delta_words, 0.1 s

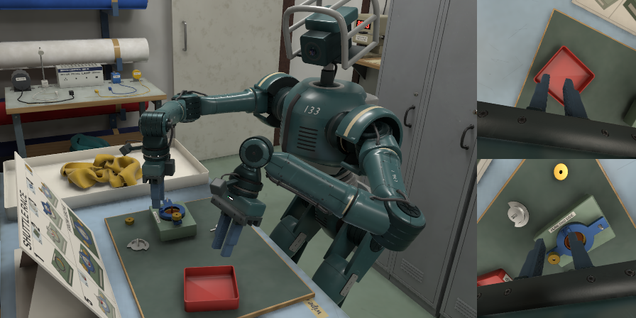R -193 550 1007, 1 100 -1, 5 1 100, 36. L -17 511 743, -30 93 -22, -60 -1 80, 22. Base. Camera 659, 1 39 92, 100 -3 0

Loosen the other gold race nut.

R right 22 near 9 cw 24
